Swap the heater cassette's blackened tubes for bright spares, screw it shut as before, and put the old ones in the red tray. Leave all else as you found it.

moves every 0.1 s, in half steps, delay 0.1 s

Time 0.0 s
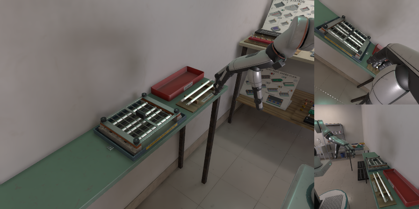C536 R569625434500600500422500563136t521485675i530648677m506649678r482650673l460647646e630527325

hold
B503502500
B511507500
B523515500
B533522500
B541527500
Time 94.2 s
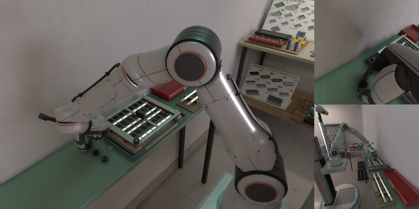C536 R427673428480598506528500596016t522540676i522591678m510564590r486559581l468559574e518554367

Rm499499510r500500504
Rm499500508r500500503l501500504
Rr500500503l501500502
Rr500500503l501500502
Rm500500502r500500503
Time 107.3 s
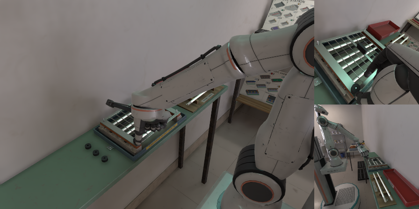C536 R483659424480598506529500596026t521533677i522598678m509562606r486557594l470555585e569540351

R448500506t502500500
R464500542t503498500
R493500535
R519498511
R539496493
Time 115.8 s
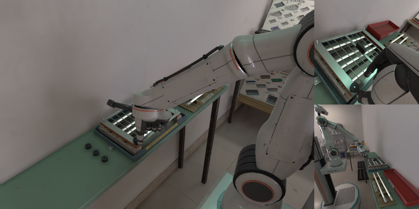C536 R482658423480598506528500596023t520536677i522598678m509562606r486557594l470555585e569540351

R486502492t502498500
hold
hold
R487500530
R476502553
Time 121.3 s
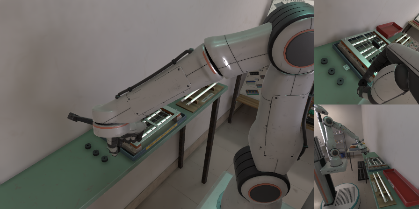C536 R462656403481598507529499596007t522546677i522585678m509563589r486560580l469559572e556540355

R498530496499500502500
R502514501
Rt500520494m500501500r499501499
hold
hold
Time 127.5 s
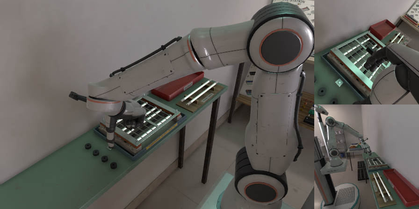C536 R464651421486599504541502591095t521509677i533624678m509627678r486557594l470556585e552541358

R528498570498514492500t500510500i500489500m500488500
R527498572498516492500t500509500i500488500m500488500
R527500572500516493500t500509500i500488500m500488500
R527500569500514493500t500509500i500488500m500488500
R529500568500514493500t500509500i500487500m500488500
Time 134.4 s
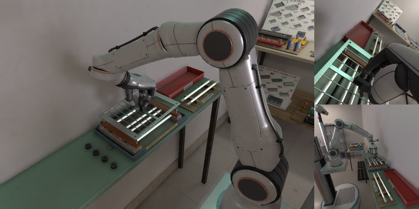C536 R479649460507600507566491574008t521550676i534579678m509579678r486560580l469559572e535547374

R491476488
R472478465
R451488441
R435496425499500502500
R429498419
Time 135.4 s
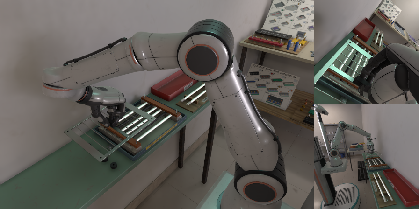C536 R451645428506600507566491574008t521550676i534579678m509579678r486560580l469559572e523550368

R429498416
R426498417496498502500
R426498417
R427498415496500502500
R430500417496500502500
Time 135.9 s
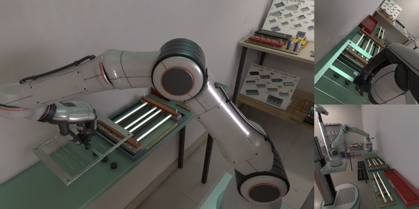C536 R430645405505600505566493575008t521550676i534579678m509579678r486560580l469559572e510558362

R433504424496500502500
R440510432495500504500
R455516450
R469518466
R478520473
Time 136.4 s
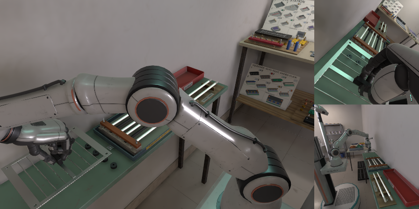C536 R415648387504600503567495574008t521550676i534579678m509579678r486560580l469559572e497570356

R483522478
R484528479
R487532483
R489534487
R493532491
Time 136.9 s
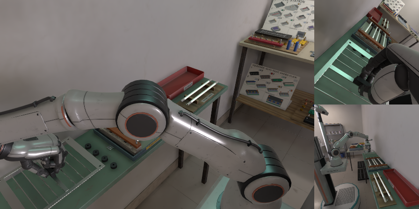C536 R409657382504600503567495574008t521550676i534579678m509579678r486560580l469559572e491576354

R497536494
R499536495
R500536496
R501536498
R503532499
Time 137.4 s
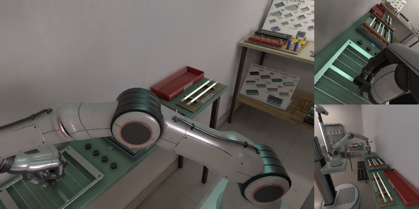C536 R408667380504600503567496575008t521550676i534579678m509579678r486560580l469559572e488581353

R504526500t501517495i498492497m499492496r500501500
R504512500t500506499i499497499m500497499
Rt500499500i500501500m500501500r500499500
R503502499t500499500i500501500m500501500r500499500
Rt500498500i500502500m500502500
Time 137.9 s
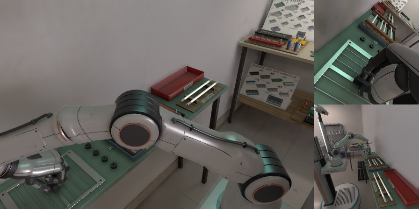C536 R408672380503600503566496575011t521548676i533581678m509580678r486560580l469559572e487582353

Rt500498500i500502500m500502500
Rt500494500i500508500m500508500r500500502l500499502
Rt500491500i500511500m500511500r500497504
Rt500494500r500498508l500499506
Rl502496506
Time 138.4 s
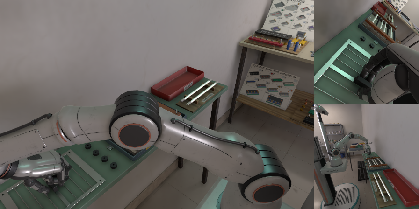C536 R408672380503600503566496575028t521541676i533590678m509590678r486558583l469558574e487582353

Rr500500505l501498508
Rt501499501r500500503
Rr500500503l500501504
Rr500500503
Rr500500503l501500502
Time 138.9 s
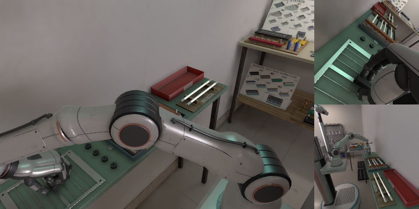C536 R408672380503600503566496575031t521540677i533593678m509593678r486557591l469556583e487582353

Rr499500503
hold
R502496501
R502484501
R503470502
R505448503
R508434507
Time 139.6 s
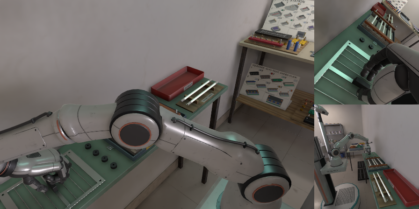C536 R408669380503600503566496575032t522540677i533593678m509593678r486557594l470556585e488581353

R517432515
R529442529
R546458548
R562476564499500502500t500498500i500502500m500502500
R573490573
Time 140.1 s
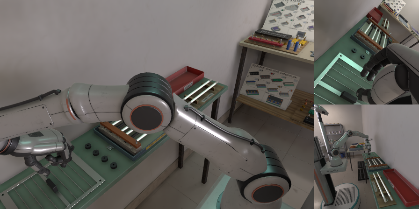C536 R414654386503600503566496575032t522540677i533593678m509593678r486557594l470556585e495571356

R579494579m500502500
R580496582498500499500
R580496584
R581498583500502500500
R581498583
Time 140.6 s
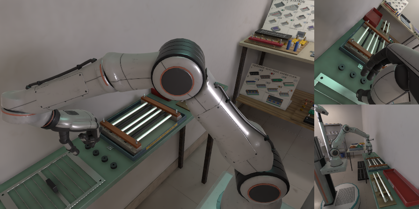C536 R434653408501600500566499575036t522538677i533595678m509595678r486557594l470556585e511557363

R581498583502500501500
R580498582500500500500
R576498577500500500500
R566500569
R544510544502502501500
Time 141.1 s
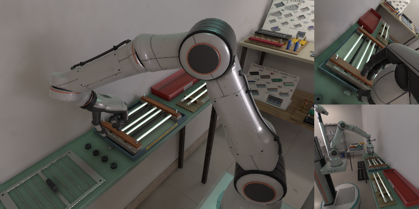C536 R454653429500600499566501575036t522538677i533595678m509595678r486557594l470556585e525550368

R522518522
R508512507
R503504502
hold
hold
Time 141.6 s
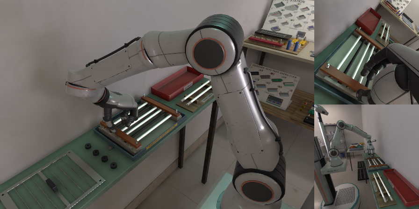C536 R460656436499600500567501574036t522538677i533595678m509595678r486557594l470556585e528549370

R501506498
R501516498
R503530499
R502534501
R503530499
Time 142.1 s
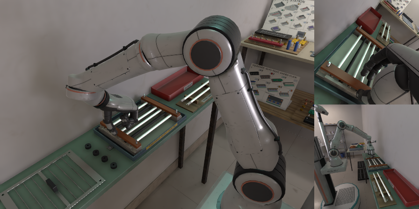C536 R460660436500600500567500574036t522538677i533595678m509595678r486557594l470556585e526550371

R503520499
R503510499
hold
Rt500504499i500498500m500498500
Rt500507499i500496500m500496500
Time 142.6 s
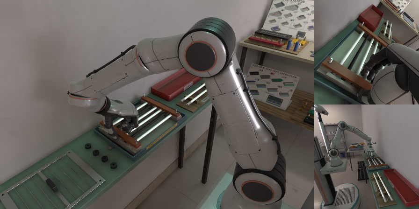C536 R460665436500600500567500574036t522538677i533595678m509595677r486557594l470556585e524551372

Rt500506500i500496500
Ri500496500m500496500
Rt500498500i500496500m500496500
Ri500496500m500496501
Ri500496500m500497501
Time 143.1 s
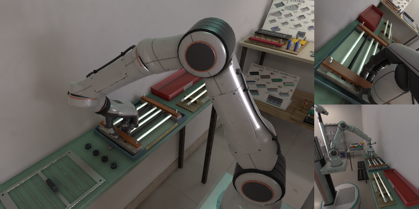C536 R460665436500600500567500574025t522543677i533589678m509589677r486557594l470556585e524551372

Ri500495500m500496501
Ri500495500m500496500
Ri500499500m501500500
Rt500506499i500498499m500498499r500500499l500500499
Rt501514497i499495498m500495498r500500496l500500496
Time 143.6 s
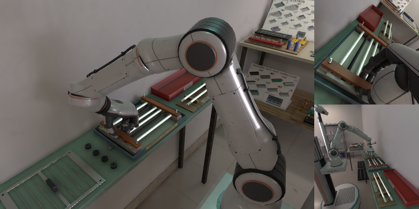C536 R460665436500600500567500574023t521541676i534585678m509585678r486557594l470556585e524551372

Rt502522494i498490496m499491496l501500496
Rm499491496r500500496l501501496
Rt502520494i498489496m499489496r500500496l501501496
Rt502518495i499490497m500490497r500501496
Rt502520494i498489497m500490496r500501496l500501497
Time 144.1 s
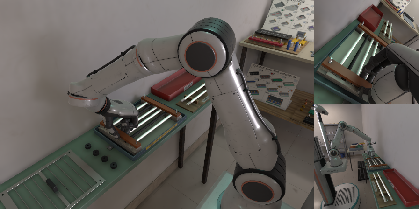C536 R460665436500600500567500574018t521545676i533584678m508585677r486557587l470557579e524551372

Rm500490496r500501496l500501497
Rr500501496l500501497
Rr500501496l500501497
hold
R502498501498500499500i499489496r500502498l500501498
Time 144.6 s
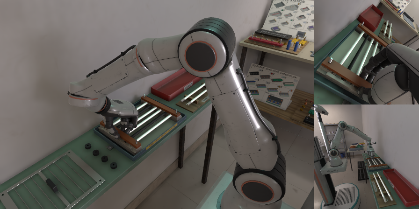C536 R460665436500600500567500574018t521544676i533584678m509584677r486558582l469559574e524551372

R501494503498500496500
R501492503t501517495i499491497m499491496r499502498
R501488503t501514496i499493497m499493497r499502498l500500499
R501478503t501516496i498492498m500492497
R501470503t501515496m500493497
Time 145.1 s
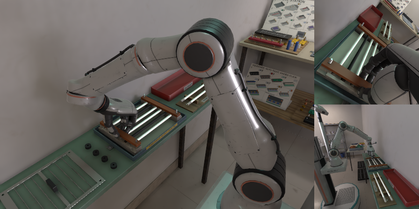C536 R460663436502600499567500574019t521544676i534584678m508584677r485561579l468560572e524551372

R502470501t502517495i498491497m500492496
R503470499t502520494i499490496m499490496
R503468499t502521494
R503468499t501514496i499493497m500493497
R503478499i499493498m500493497
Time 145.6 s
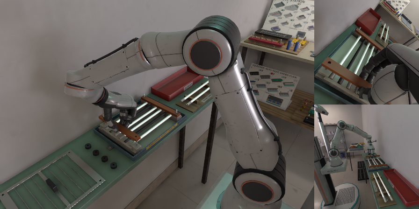C536 R460656436501600499567500574018t521544676i534584678m509584678r485561579l468560572e526549371

Rt502516496i498492498m500492497
Rt502519494i498491497m499491496
Rt502521494i498490497m499490496
R503496499
R501486498
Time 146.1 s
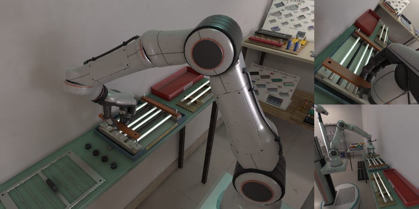C536 R460654436502600499567500574018t521544676i533584678m509584678r485561579l468560572e527549370

R497476494i498489496
R478478473
R458486450
R443494432502500501500
R433498424502500501500
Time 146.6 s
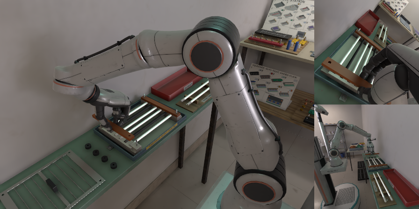C536 R454650429501600499567500574018t521544676i533584678m509584678r485561579l468560572e526549369

R434500422502500501500
R434502422
R436518423502500501500
R442536433
R458556452499500502500
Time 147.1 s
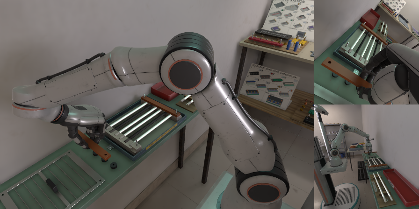C536 R435653408502600502567497574018t521544676i533584678m509584678r485561579l468560572e514555363

R476566470
R493556489
R499534497
R502512501
hold
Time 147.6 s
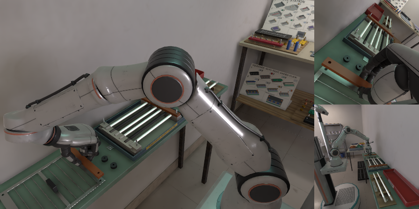C536 R430666402501600502567498574018t521544676i533584678m509584678r485561579l468560572e505562362

hold
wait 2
R504498500
R503498502
hold
hold
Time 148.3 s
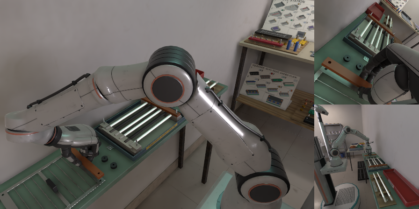C536 R430666403501600502567498574018t521544676i533584678m509584678r485561579l468560572e505562362

hold
R504504500
R502512501
R502520501
R502522501
R503520502500498500500
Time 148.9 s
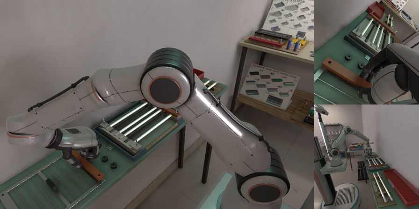C536 R430670403501600502567498574018t521544676i533584678m509584678r485561579l468560572e504563362

R502514501t501516496i499493498m500492497
R503506499t500505499i500497499m500497499
R503500499t500499500i500501500m500501500
Rt500499500i500501500m500501500
Rt500498500i500502500m500502500
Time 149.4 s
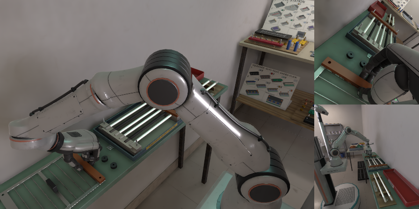C536 R430673403501600502567498575021t521543676i534585678m509585678r485561579l468560572e503564362

Rt500498500i500502500m500502500
Rt500495500i500507500m500508500r500499502l500499502
Rt500494500i500508500m500508500
Rt500497500i500507500r500499507l501497507
Rr501496507l502496506
Rt500501500m500501500r500498510l502498507
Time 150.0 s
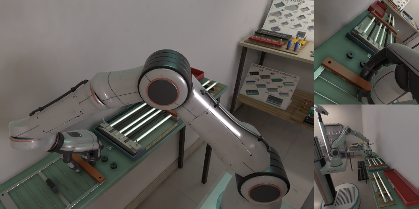C536 R430673403501600502567498575036t521537676i534594678m509594678r486560584l468557576e503564362

Rl501500504
Rr500500506l500501504
Rr500500503
Rl501500502
R502496501r500500501
R502486501l501499501
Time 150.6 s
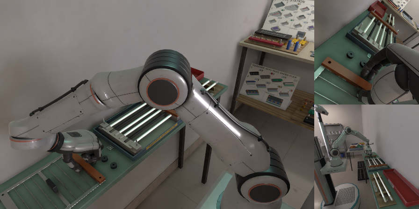C536 R430673403501600502567498575036t521537676i534595678m509595678r486557593l469556583e503564362

R502472501
R505450503
R509436508
R518434517
R526442527
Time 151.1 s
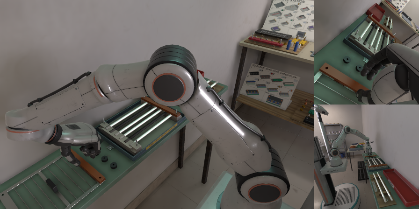C536 R431663404501600502567498575036t521537676i534595678m509595678r486557594l470555584e507560362

R538456541
R549470554
R563482570
R570492578500500500500
R574498580
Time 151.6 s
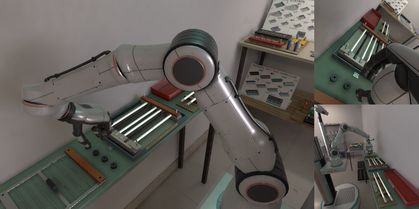C536 R442653416501600501566499575036t521537676i534595678m509595678r486557594l470555584e517553365

R577498582
R573498580
R574498583
R574498583500500500500
R575498581
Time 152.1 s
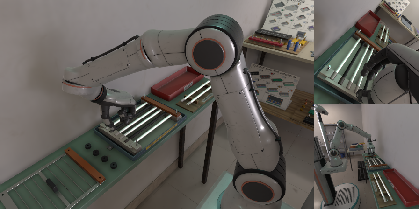C536 R461653438500600500566499575036t521537676i534595678m509595678r486557594l470555584e528549370

R573498580
R574498583
R573500580
R573498580
R572498582
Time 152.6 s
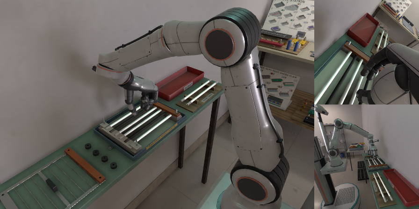C536 R480653460500600499566501575036t521537676i534595678m509595678r486557594l470555584e536547375

R571498581
R568500574502502501500
R559500565
R537510543503500499500
R518518520
